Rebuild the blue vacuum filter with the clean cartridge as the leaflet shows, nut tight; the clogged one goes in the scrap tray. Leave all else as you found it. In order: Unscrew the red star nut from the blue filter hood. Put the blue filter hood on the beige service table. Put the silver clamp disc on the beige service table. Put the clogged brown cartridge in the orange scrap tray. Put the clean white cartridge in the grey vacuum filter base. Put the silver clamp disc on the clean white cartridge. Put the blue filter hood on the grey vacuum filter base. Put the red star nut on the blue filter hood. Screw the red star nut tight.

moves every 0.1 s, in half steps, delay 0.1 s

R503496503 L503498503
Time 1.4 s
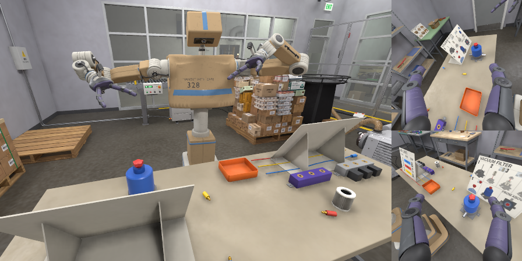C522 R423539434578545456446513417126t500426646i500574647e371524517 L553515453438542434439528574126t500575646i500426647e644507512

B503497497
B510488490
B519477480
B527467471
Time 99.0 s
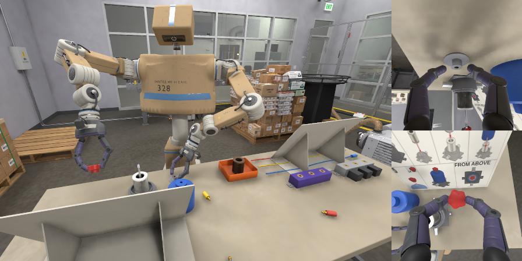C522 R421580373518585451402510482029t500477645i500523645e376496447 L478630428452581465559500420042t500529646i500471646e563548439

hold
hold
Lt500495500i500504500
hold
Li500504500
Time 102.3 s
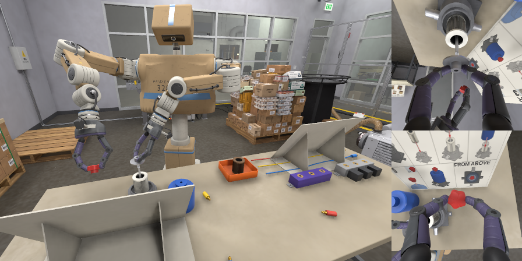C522 R420580373518585451402510482029t500477645i500523645e376496447 L447586398452581466559500419018t500516645i500482646e534518430

L505498503
hold
L505502503
L507508502
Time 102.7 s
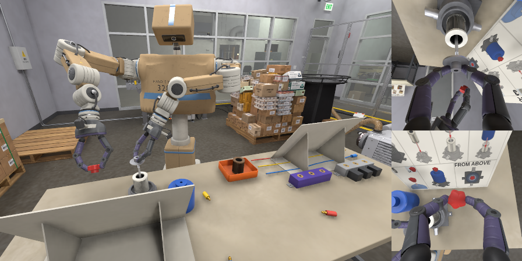C522 R420580373518585451402510482029t500477645i500523645e376496447 L447587398452580465559500419018t500516645i500482646e534519430

L509514502
L506516500
L502520501
L501528504
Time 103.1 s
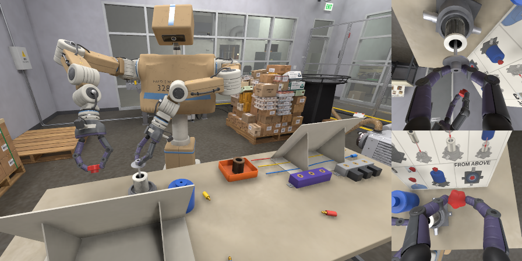C522 R421580373518585451402510482029t500477645i500523645e376496447 L448591398452580465559500419018t500516645i500482646e534521431

L503538503
L503546503
L503542503
L503528503
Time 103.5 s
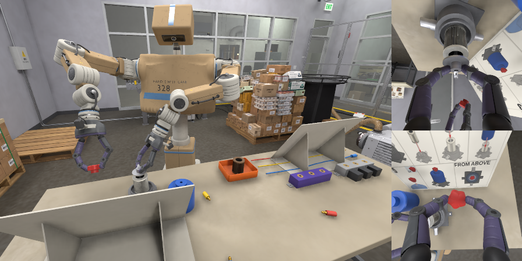C522 R420580373518585451402510482029t500477645i500523645e376496447 L448600398452581465559500419018t500516645i500482646e534527432

L502516501
hold
hold
hold
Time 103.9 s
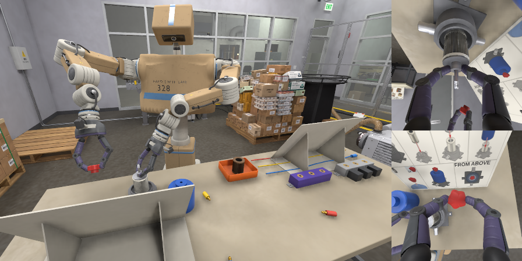C522 R420580373518585451402510482029t500477645i500523645e376496447 L448603398452580465559500419018t500516645i500482646e534529432

hold
Rt500537480i500450466
L505496503
hold
L505496503
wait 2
Lt500491497i500514495
Lt500497499i500505499
Lt500501500i500499500
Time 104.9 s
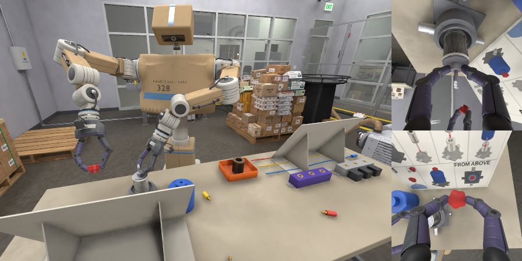C522 R420580373518585451402510482029t500477645i500523645e376496447 L448603398452580465559500419018t500516645i500481646e534529432

Lt500503500i500497500
Lt500505500i500495500
Lt500513500i500490500
Lt500511500
